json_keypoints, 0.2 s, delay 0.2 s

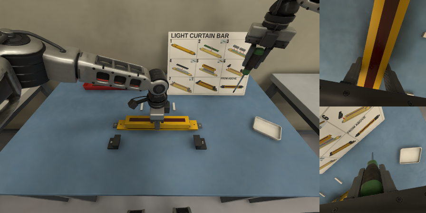R 526 -361 227, 0 0 -100, -48 -88 0, 29. L 413 -6 32, 0 1 -100, 100 -4 0, 43. Base. Head -2 49. Camera 118 -3 465, 66 -3 -75, -4 -100 0
{"right": {"points": [526.5, -361.7, 346.8, 537.9, -340.0, 226.9, 514.3, -382.7, 226.8]}, "left": {"points": [412.6, -6.7, 151.8, 444.1, -7.4, 31.8, 381.4, -4.6, 31.7]}, "base": [0.0, 0.0, 0.000], "head": [-0.042, 0.850]}

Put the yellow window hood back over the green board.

{"right": {"points": [526.4, -361.6, 347.4, 535.5, -344.0, 227.5, 516.5, -378.4, 227.4]}, "left": {"points": [412.9, -6.2, 149.9, 439.1, -7.4, 29.9, 386.7, -5.1, 29.9]}, "base": [-0.1, 0.0, 0.000]}
